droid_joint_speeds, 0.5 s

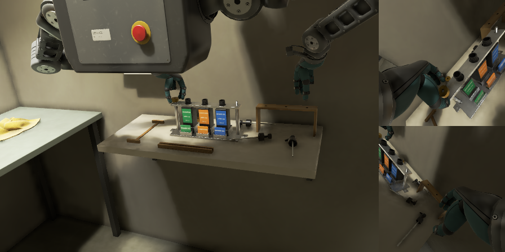R joints 23 101 -56 135 46 -29 43, 376 -341 203, -1 -1 -100, 94 34 -1, 52, tips 15 13 124, 24 80 125, 7 80 126, -10 40 66. L joints 34 57 -64 125 27 -61 49, 443 159 146, 0 0 -100, -94 34 0, 45, tips 14 -17 124, 24 -77 126, 6 -77 125, -10 -41 65. Torso joints 624. Base. Camera -695 -448 545, 83 41 -38, 40 -91 -10

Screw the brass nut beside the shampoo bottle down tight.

[0.00, 0.00, -0.01, 0.00, -0.01, 0.00, 0.01, 0.47, 0.000, 0.000, 0.000, 0.000, 0.000, 0.000, 0.000, 0.000, 0.000, 0.000, 0.000, 0.000, 0.10, -0.24, 0.01, -0.24, 0.04, -0.06, -0.10, 0.53, 0.002, -0.004, 0.000, 0.000, 0.000, 0.000, 0.000, 0.000, 0.000, 0.000, 0.000, 0.000, 0.000, 0.000, 0.000, 0.000]
